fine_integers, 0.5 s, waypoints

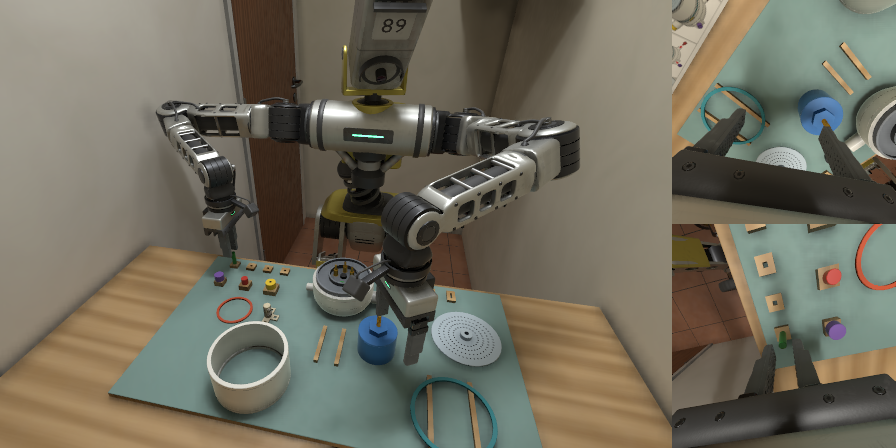R 273 -315 66, 0 0 -100, 100 -1 0, 23. L 523 100 142, 0 0 -100, -87 -48 0, 92. Base. Camera 915 73 583, -83 -15 -53, -19 98 1
27255,-31522,6645,22321,22084,-15,2250,52288,10049,14187,-27049,15931,27,9212,0,0,0

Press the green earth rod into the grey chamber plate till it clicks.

27250,-31411,5018,22323,22054,-2,2250,52285,10042,14205,-27031,15941,5,9212,-4,-3,-2
